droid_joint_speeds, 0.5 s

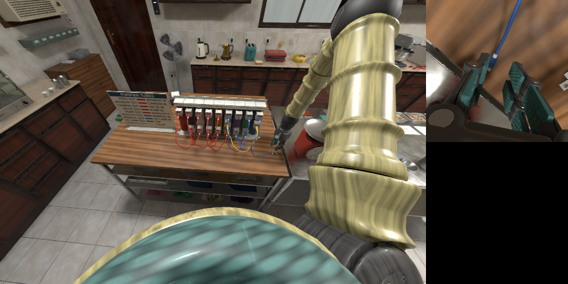R joints 127 30 -22 102 3 -20 43, 598 -618 98, 0 0 -100, 99 14 0, 30. Torso joints 821. Base. Head -17 48. Camera 126 -24 825, 64 -20 -74, -29 -96 0

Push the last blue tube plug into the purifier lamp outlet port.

[-0.19, 0.08, 0.13, -0.02, -0.09, 0.15, -0.15, 0.68, 0.000, 0.000, 0.000, 0.000, 0.00, 0.00]
